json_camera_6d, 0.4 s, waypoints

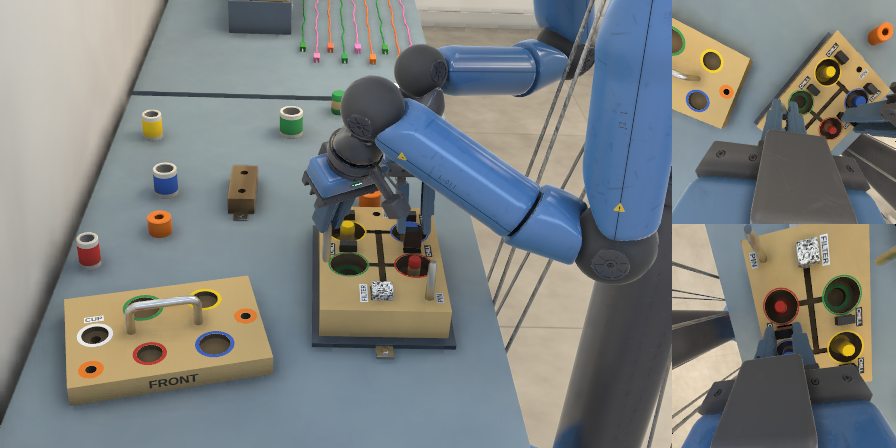R 114 1 1314, -3 98 19, -100 -2 -3, 25. L -11 -8 1219, -24 57 79, 85 -26 45, 11. Base. Camera 827, 4 -83 -56
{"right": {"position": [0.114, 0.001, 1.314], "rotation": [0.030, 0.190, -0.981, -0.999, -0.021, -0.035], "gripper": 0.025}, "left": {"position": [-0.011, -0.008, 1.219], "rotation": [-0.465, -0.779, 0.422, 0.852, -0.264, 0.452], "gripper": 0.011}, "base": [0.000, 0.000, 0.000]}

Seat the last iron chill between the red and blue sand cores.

{"right": {"position": [0.116, 0.006, 1.317], "rotation": [0.030, 0.190, -0.981, -0.999, -0.021, -0.035], "gripper": 0.000}, "left": {"position": [-0.011, -0.008, 1.218], "rotation": [-0.465, -0.779, 0.421, 0.852, -0.264, 0.452], "gripper": 0.000}, "base": [0.000, 0.000, 0.000]}
